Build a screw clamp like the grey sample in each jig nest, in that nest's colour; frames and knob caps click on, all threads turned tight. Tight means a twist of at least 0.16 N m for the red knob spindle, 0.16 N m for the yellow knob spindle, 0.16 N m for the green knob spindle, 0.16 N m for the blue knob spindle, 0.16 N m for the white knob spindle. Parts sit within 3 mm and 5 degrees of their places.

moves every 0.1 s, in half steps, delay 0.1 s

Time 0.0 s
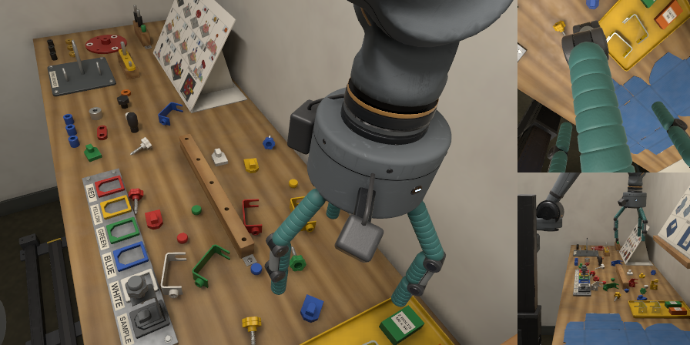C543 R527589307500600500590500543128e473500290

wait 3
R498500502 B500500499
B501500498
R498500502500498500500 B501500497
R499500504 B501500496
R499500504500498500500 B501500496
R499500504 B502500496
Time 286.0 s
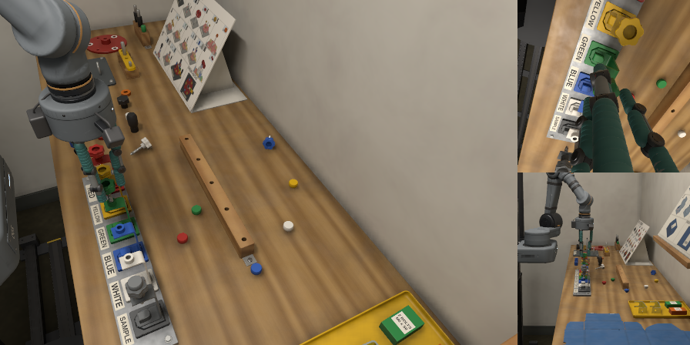C543 R435628373500600500488500599040e389516374

R500500500500384500500
R498500500500380500500
R500500500500380500500
R502500500500380500500
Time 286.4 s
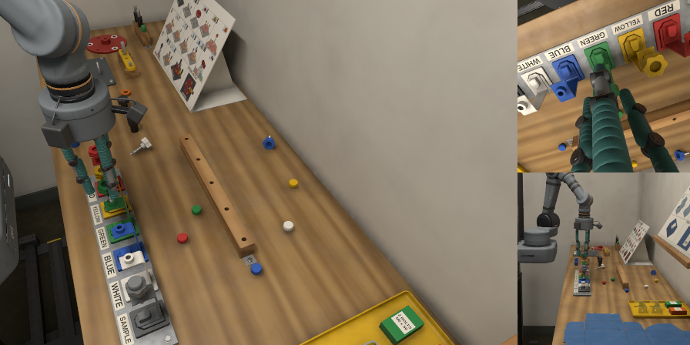C543 R435628373500600500417500556040e389517374

R500500500500380500500
R500500500500380500500
R500500500500380500500
R500500500500380500500e495506495
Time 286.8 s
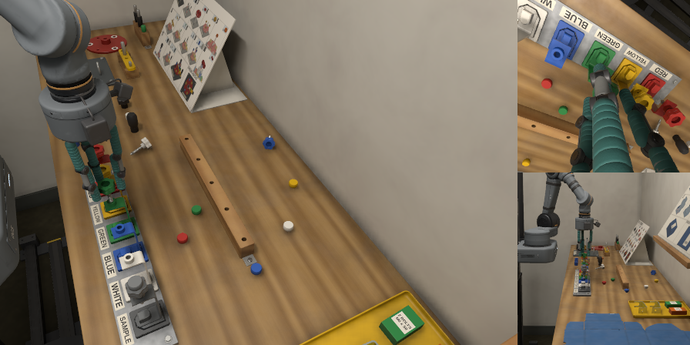C543 R435628373500600500404500471040e389517374

R500500500500378500500
R498500498500380500500
R502500500500380500500
R502500500500380500500
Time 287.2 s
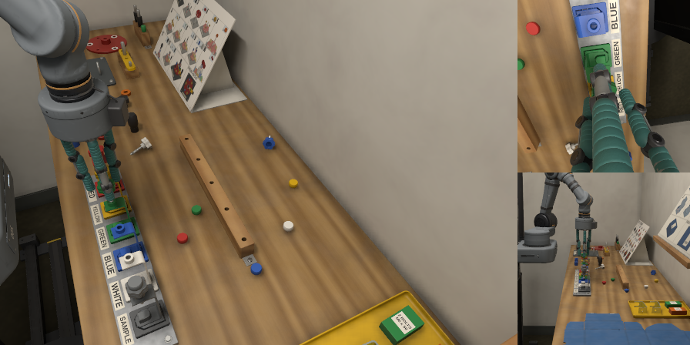C543 R435628373500600500474500403040e388517373

R500500500500380500500
R498500500500380500500
R500500500500380500500
R500500500500380500500e499506494
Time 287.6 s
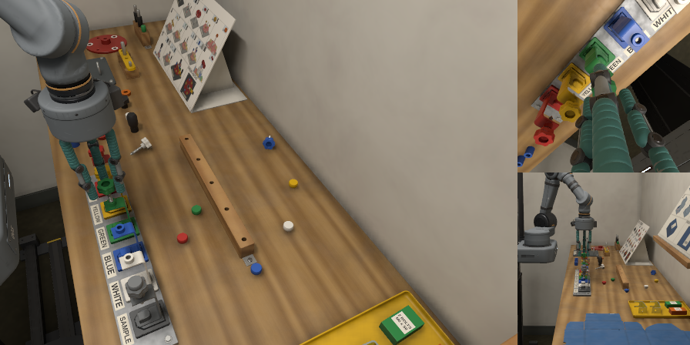C543 R435628373500600500550500413040e388517373

R500500500498380500500
R498500500498388500500
R500500500500402500487
R502500500500440500500
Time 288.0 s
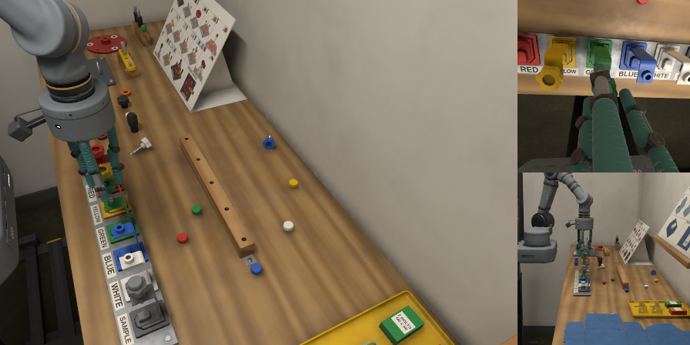C543 R435628373500600500598500483040e387518372

R500500500500478500500
hold
hold
hold
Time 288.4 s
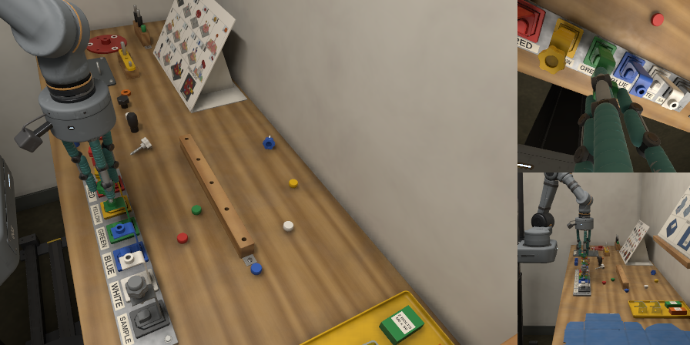C543 R435628373500600500599500510031e387518372

R500500500500508500495
R500500500500542500500
R500502500500582500500
R500502500500606500500
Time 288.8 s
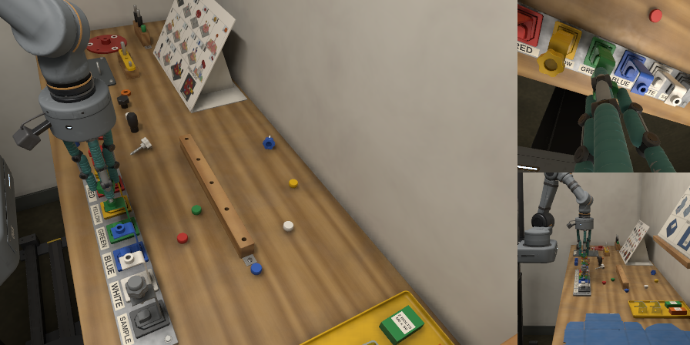C543 R435628373500600500599500488030e388518373

R500502500500614500500
R500502498500618500500
R500502498500618500500
R500502498500618500500
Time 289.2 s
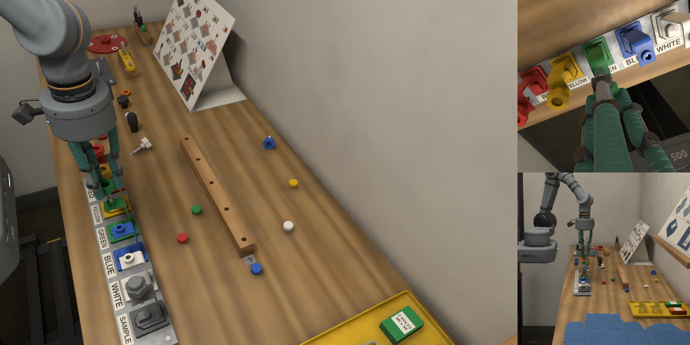C543 R435628373500600500565500424030e388517373

R500502500500620500500
R500502500500620500500
R500502500500620500500
R502502498500618500500e497502496
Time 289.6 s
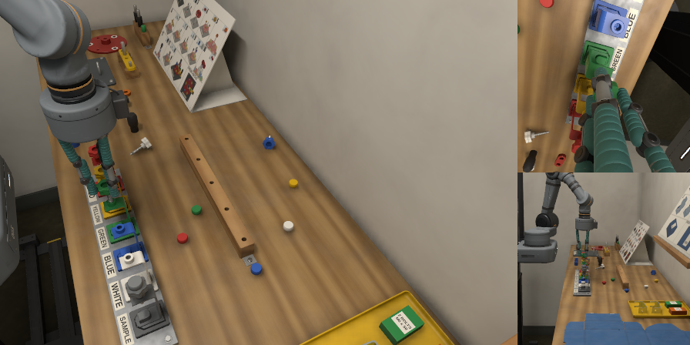C543 R435628373500600500471500404030e389517374

R500502498498618500500
R500502498498620498500
R500502500498620500500
R502502500498620500500
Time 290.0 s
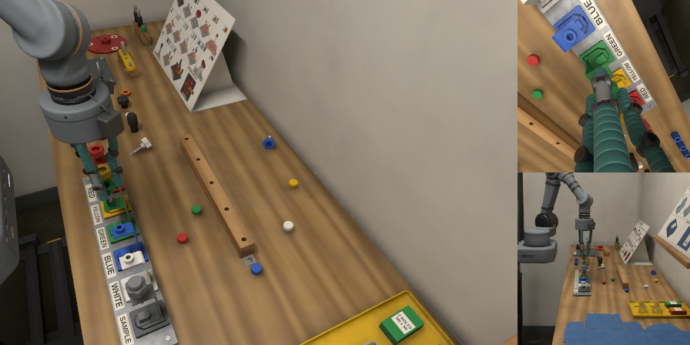C543 R435628373500600501412500452030e389517373

R500502498498618500500
R500502498498618500500
R500502498498620500500
R500502498498620500500
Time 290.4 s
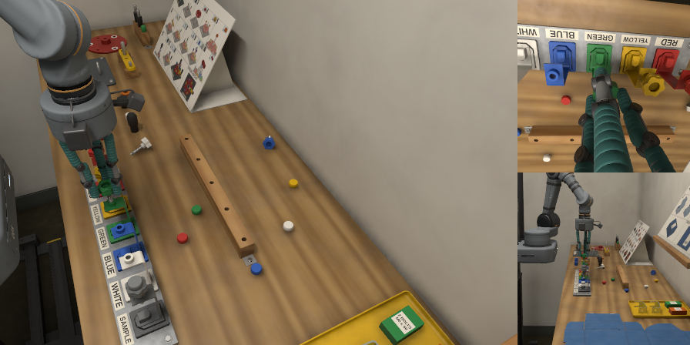C543 R435628373500600501407500538030e389517374

R500500498498618500500
R500500498498612500500
R500500500498598500510
R500500500498562500500
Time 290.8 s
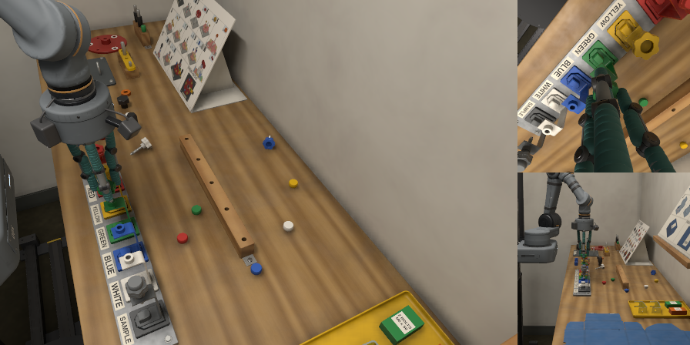C543 R435629373500600501469499595030e390516374

R500500500498526500500
hold
hold
R500500500500458500500
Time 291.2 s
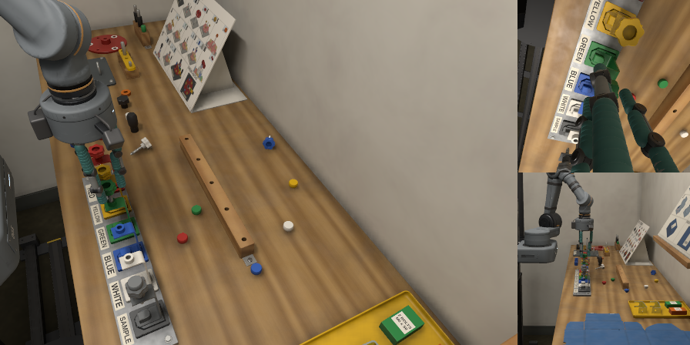C543 R435629373500600500497500600040e390516374

R500500500500414500500
R500500500500390500500
R500500500500384500500
R500500500500380500500e497506494
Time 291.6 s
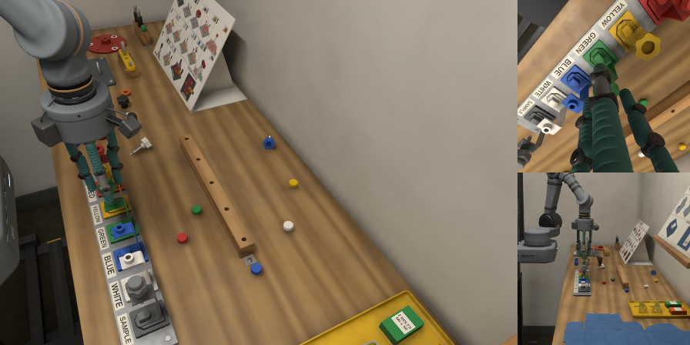C543 R435629373500600500439500579040e390516374

R500500500500380502500
R498500498500380500500
R502500500500380500500
R502500500500380500500
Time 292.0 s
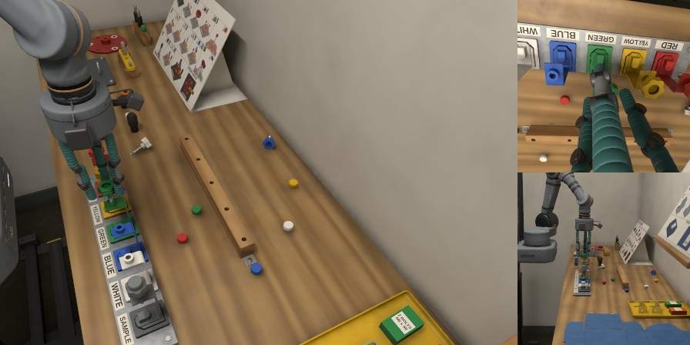C543 R435629373500600500400500501040e389517374

R500500500500380500500
R498500500500380500500
R500500500500380500500
R500500500500380500500
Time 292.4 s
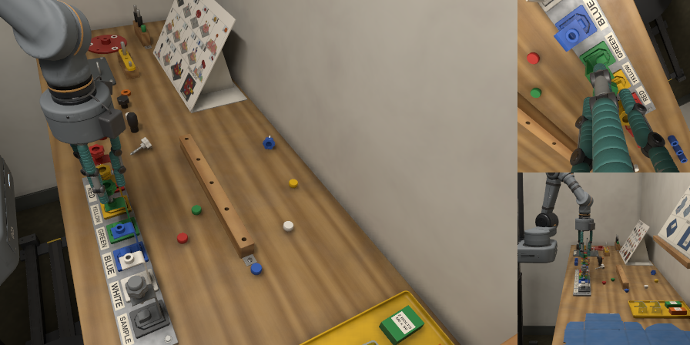C543 R435629373500600500428500430040e389517374

R500500500500380500500
R500500500500380502500e497506494
R500500500500380502500
R500500498500380500500
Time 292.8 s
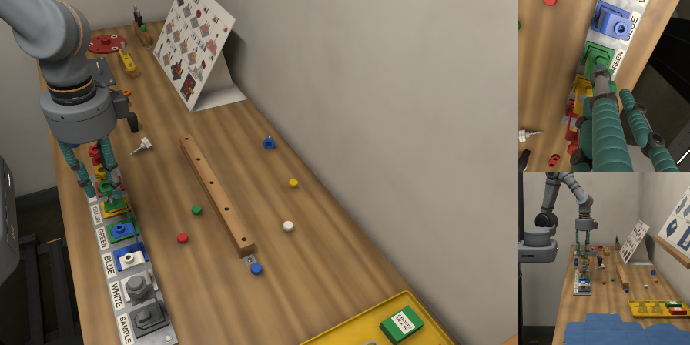C543 R435629373500600500510500400040e389518373

R500500500500380500500
R500502500500382500500
R500500500500382500500
R500500500500386500500
